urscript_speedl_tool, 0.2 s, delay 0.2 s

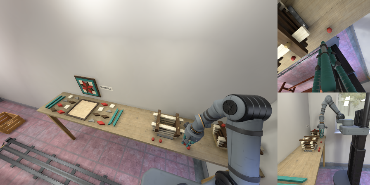R 360 754 304, 0 100 1, 99 0 -15, 24. Base. Camera 868, 0 64 77, 100 0 0

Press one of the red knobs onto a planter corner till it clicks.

speedl(in_tool([0.173, -0.013, -0.124, 0.00, 0.00, 0.00]), a=5)
rq_move(255)
set_base([0.000, 0.000, 0.00])
